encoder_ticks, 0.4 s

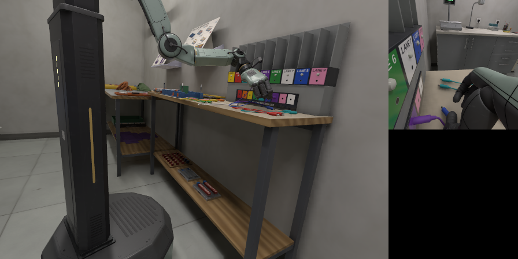R joints 29 20 75 -44 -79 116, 545 -429 895, 37 -34 -87, -67 -74 0, 12, tips 22 35 128, 23 78 131, 8 53 90, -13 48 80. Torso joints 751. Base. Camera -310 -827 934, 69 69 -23, 72 -69 7
2378,2271,2898,1550,1152,3370,12,22,35,128,23,78,131,8,53,90,-13,48,80,751,0,0,2048

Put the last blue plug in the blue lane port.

2389,2300,2785,1541,1227,3423,11,23,35,129,23,78,131,8,53,90,-13,48,80,751,0,0,2048
